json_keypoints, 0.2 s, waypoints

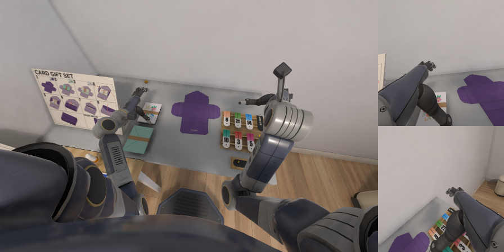R 491 -177 296, 68 37 -63, 47 -88 -1, 96, tips 15 -36 106, 21 130 107, 4 131 108, -13 131 104, -30 123 86. L 495 277 149, 51 -43 -74, -86 -28 -43, 96, tips 15 36 107, 21 -129 107, 4 -129 109, -13 -129 106, -30 -123 86. Base. Head 10 57. Camera 101 13 643, 53 9 -84, 17 -98 0
{"right": {"points": [409.8, -222.2, 371.8, 463.7, -126.2, 296.6, 518.4, -228.5, 294.9], "thumb": [15.1, -36.2, 106.2], "index": [21.1, 129.8, 107.3], "middle": [3.8, 130.6, 108.0], "ring": [-12.7, 130.9, 104.2], "little": [-29.9, 122.8, 86.2]}, "left": {"points": [433.8, 328.7, 238.4, 445.1, 260.7, 124.3, 544.9, 293.3, 173.8], "thumb": [14.5, 36.4, 107.0], "index": [21.1, -129.3, 107.4], "middle": [3.8, -129.5, 108.9], "ring": [-12.7, -129.4, 105.6], "little": [-30.2, -122.9, 86.0]}, "base": [0.0, 0.0, 0.000], "head": [0.175, 0.996]}

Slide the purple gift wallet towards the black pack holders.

{"right": {"points": [414.4, -216.8, 367.5, 465.3, -121.0, 290.1, 522.7, -221.7, 290.0], "thumb": [15.0, -36.9, 106.2], "index": [21.0, 129.8, 107.3], "middle": [3.8, 130.6, 107.9], "ring": [-12.6, 131.0, 104.1], "little": [-31.0, 125.4, 82.7]}, "left": {"points": [431.9, 328.4, 237.5, 442.9, 260.4, 123.4, 542.7, 295.7, 171.0], "thumb": [15.5, 26.4, 115.0], "index": [21.1, -120.3, 115.4], "middle": [3.8, -125.0, 112.6], "ring": [-12.7, -124.4, 109.6], "little": [-28.0, -118.4, 90.7]}}
